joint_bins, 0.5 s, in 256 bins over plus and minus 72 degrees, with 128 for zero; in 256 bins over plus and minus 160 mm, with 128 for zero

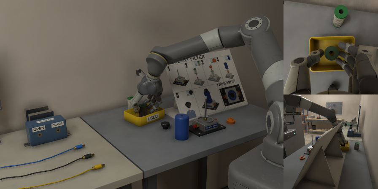R joints 47 56 66 90 -89 58 120, 778 -76 62, 44 -5 -90, -11 -99 0, 47, tips 0 -34 176, 30 31 178, 0 36 179, -30 30 177. Torso joints 717. Camera -318 885 607, 72 -62 -31, -66 -75 -3

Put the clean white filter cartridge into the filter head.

128 127 128 128 129 129 127 101 128 125 129 128 132 129 128 128 128 128 131 129 128
